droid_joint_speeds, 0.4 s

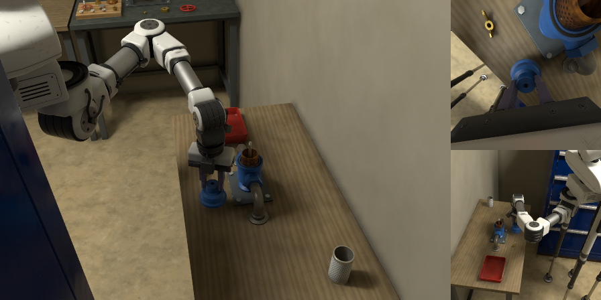R joints -40 97 96 138 89 81 37, 524 -153 886, 0 0 -100, 71 -71 0, 36. Torso joints 644. Base. Camera 146 -868 1662, 39 67 -63, 86 -52 -1

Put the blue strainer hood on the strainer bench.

[0.03, -0.08, 0.20, -0.02, 0.21, -0.08, -0.03, 0.77, -0.002, 0.000, 0.000, 0.000]
